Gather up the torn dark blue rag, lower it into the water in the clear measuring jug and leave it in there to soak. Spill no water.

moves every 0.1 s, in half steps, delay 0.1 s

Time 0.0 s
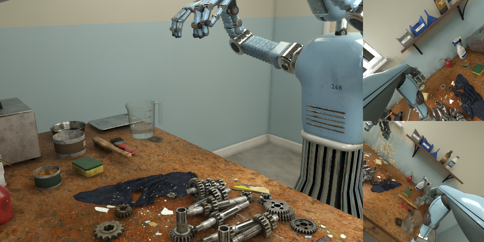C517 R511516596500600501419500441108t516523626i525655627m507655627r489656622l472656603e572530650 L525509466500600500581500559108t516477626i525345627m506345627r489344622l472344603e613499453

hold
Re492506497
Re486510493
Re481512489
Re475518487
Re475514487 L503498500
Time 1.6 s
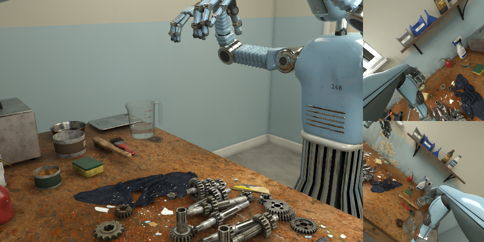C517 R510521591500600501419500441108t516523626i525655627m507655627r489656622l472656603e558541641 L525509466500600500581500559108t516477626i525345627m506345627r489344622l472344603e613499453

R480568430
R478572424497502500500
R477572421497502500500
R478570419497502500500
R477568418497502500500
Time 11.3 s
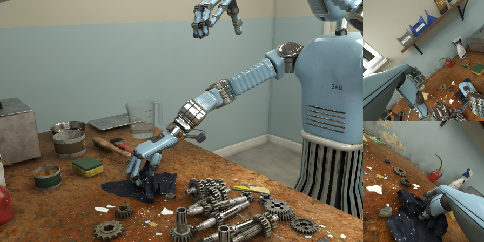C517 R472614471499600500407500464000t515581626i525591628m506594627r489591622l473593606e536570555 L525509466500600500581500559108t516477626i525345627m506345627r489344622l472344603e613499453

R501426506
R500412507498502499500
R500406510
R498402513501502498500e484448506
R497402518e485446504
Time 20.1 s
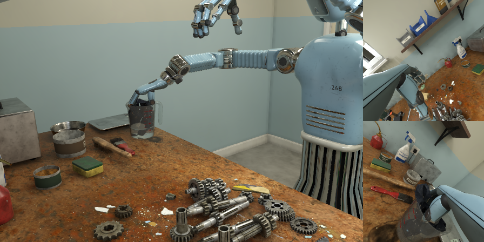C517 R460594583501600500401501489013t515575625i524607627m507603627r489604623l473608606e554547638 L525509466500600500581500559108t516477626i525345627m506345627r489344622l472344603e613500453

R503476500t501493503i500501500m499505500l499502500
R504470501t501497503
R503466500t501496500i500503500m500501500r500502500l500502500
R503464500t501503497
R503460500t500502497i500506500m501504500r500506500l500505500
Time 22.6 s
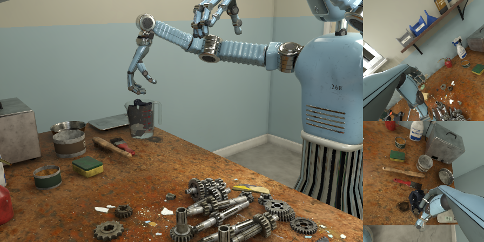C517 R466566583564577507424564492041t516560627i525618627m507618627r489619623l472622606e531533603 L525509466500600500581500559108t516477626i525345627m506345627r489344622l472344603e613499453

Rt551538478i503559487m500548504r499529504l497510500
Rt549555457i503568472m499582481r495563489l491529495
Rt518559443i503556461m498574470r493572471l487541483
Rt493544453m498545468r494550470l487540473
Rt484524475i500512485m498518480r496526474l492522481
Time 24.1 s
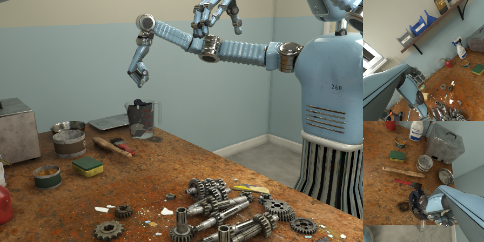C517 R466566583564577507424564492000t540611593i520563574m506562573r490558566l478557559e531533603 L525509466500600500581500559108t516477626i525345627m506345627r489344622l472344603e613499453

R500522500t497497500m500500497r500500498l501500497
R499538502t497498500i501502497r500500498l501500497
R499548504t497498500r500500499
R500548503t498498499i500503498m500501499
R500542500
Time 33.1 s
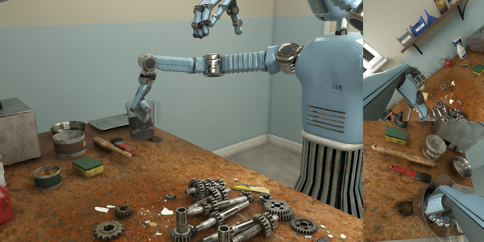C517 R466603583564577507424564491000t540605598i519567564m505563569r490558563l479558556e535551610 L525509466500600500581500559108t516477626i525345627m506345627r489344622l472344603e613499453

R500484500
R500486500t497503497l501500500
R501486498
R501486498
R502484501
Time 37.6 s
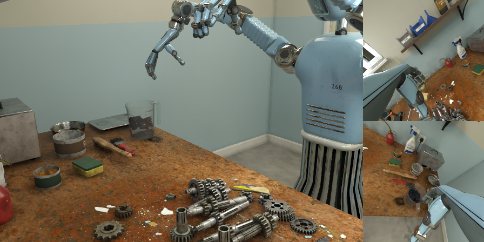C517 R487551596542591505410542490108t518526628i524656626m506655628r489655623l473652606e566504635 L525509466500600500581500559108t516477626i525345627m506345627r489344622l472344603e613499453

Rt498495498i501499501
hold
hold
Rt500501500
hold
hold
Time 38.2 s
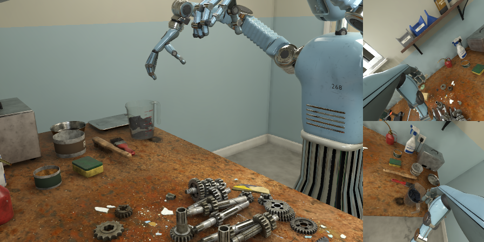C517 R487551596542591505410542490108t516522626i525655627m506655628r489655623l473652606e566504635 L525509466500600500581500559108t516477626i525345627m506345627r489344622l472344603e613499453

hold
hold
hold
hold
hold
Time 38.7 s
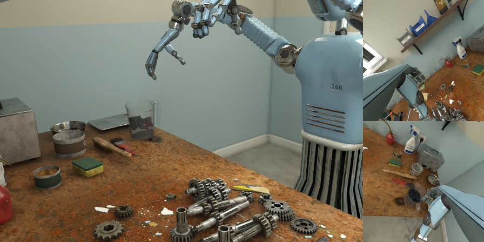C517 R487551596542591505410542490108t516523627i525655627m506655628r489655623l473652606e566504635 L525509466500600500581500559108t516477626i525345627m506345627r489344622l472344603e613499453

done
